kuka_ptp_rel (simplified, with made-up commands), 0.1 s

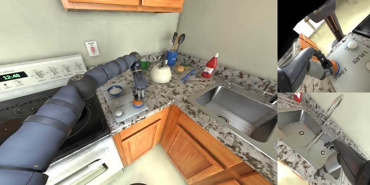R joints 99 121 -59 125 -99 98 -138, 253 -561 193, 0 0 -100, 71 -71 0, 96, tips 15 -12 123, 21 106 124, 4 106 125, -13 107 122, -28 104 102. L joints 94 5 -90 41 126 -110 -112, 561 37 71, 0 0 -100, 91 42 0, 36, tips 35 -20 122, 22 -74 126, 5 -68 123, -10 -43 56, -22 -42 50. Torso joints 646. Base. Head 4 39. Camera 136 6 447, 78 5 -63, 7 -100 0

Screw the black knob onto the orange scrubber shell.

R: PTP_REL {A1 -0.04, A2 -0.11, A3 0.11, A4 0.10, A5 0.00, A6 0.12, A7 0.16}
L: PTP_REL {A1 0.65, A2 1.88, A3 0.94, A4 2.36, A5 0.73, A6 0.74, A7 3.37}
L: GRIP(50.2)
L: SET_thumb({thumb_x -4.1, thumb_y 1.9, thumb_z 1.0})
L: SET_index({index_x 1.0, index_y -0.3, index_z 0.0})
L: SET_middle({middle_x 1.0, middle_y -2.6, middle_z 1.0})
L: SET_ring({ring_x 0.0, ring_y 1.0, ring_z 4.0})
L: SET_little({little_x 1.0, little_y 1.0, little_z 4.0})
